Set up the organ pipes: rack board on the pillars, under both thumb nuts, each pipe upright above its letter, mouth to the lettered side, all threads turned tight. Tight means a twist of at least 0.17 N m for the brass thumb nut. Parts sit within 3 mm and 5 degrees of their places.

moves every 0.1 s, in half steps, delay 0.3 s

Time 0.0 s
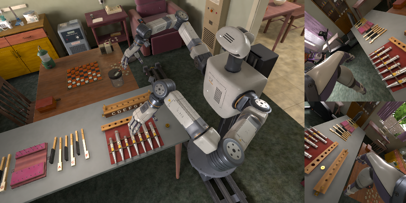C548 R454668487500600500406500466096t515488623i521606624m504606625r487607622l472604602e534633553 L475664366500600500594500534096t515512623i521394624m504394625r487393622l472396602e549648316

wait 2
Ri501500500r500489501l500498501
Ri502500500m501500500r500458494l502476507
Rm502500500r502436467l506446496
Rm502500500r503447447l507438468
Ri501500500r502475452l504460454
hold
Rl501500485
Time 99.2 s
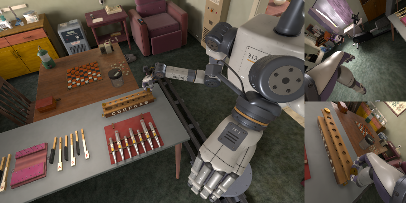C548 R473722482500600499421500561018t515531623i524564625m507563624r490540559l479540553e573682451 L523595287500600500575500567096t515512623i521394624m504394625r487393622l472396602e610579268

R496498500501622498500t503523491i498486495m500489495l500501499
R496498500500614500500t502516495i498491497m500492497
R496498499501594498500t501504499i499498499m500498499r501500500l500500501
R496498499501562498500t500499500i500502500m500502500l500499501
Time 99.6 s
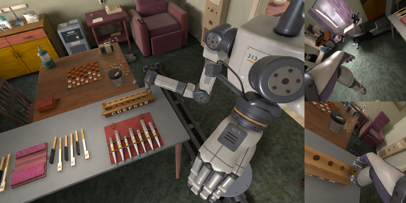C548 R473722482499600500492500600018t515531623i524565625m506563625r490541557l479541552e553685427 L523595287500600500575500567096t515512623i521394624m504394625r487393622l472396602e610579268

R498498499501508498500t500497500i500504500m500503500
R500498500500458500500t500493500i500506500m500506500r500499501e545516512
R500498500500416500500t501491500i500508500m500508500r499500503l500500503
R502500501500392500500t500494500i500504500m500507500r499499503l501499503
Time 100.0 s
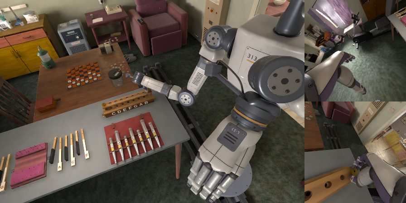C548 R473722482500600500550500587020t515530624i523566625m506564625r490542557l478541551e533679420 L523595287500600500575500567096t515512623i521394624m504394625r487393622l472396602e610579268

R502500501500380500500t500497500i500501500m500503500r500499507e625528559
R504500501500378500500t500500501l501498503
R502500501500378500500r500500504
R501500503500378500500r500500502l500499502e605484631
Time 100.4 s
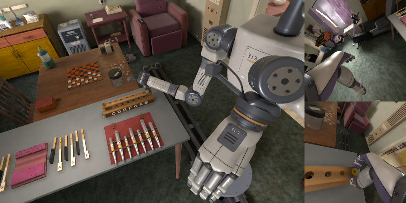C548 R472721482500600500509500600037t515521624i523574625m506573625r490541559l478540554e547683423 L523595287500600500575500567096t515512623i521394624m504394625r487393622l472396602e610579268

R501498503499378502500m500499500r499500502l500500502
R501500503499378502500
R501500503497382501500
R500500504498384499500l500501501
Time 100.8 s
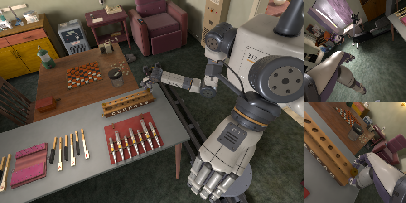C548 R473722482501600501441500580037t515521624i523573625m506573625r490540564l479538557e569684442 L523595287500600500575500567096t515512623i521394624m504394625r487393622l472396602e610579268

R499498504498386499500e481398650
R499498504498388499500e454412613
R497498503498390499500
R497498503498390499500t500503500i500499501m500499501
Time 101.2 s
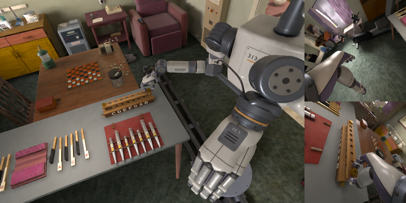C548 R473722482500600501400500501036t515521624i523573625m506572625r490540566l479539559e579670476 L523595287500600500575500567096t515512623i521394624m504394625r487393622l472396602e610579268

R495498502497404501500t500505500i500490501m500490501
R496498500497422501500t500505500i500490500
R498498499498452499500t500505500i500493500m500494500
Rt500504500i500497499m500497499
